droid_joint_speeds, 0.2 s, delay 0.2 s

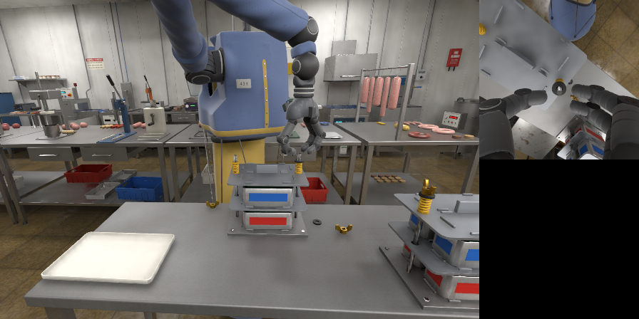R joints 117 19 -113 125 -65 14 92, 572 8 254, -1 0 -100, -21 98 0, 38, tips 0 -31 158, 15 29 160, -15 29 160. Torso joints 794. Base. Camera 1241 -381 485, -92 25 -31, 27 96 -2

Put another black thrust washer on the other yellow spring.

[0.13, -0.03, -0.02, -0.10, 0.04, 0.15, -0.60, 0.75, 0.000, 0.000, 0.000, 0.000, 0.000, 0.000, 0.000, 0.000, 0.000, -0.002, 0.000, 0.000, 0.00]
